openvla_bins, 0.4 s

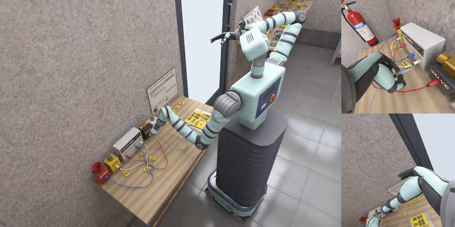R 282 -439 1311, -81 57 -14, -44 -44 79, 81, tips 13 -10 103, 18 89 104, 3 90 105. L -117 140 1442, -16 48 86, 53 -70 48, 2, tips 15 -27 91, 16 -46 92, 6 -38 53. Base. Camera 1186, -11 -73 -67

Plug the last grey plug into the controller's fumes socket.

128 128 128 128 128 128 255 128 128 128 128 128 128 128 128 128 82 174 96 136 138 125 0 128 128 128 128 127 129 128 128 128 128 128 128
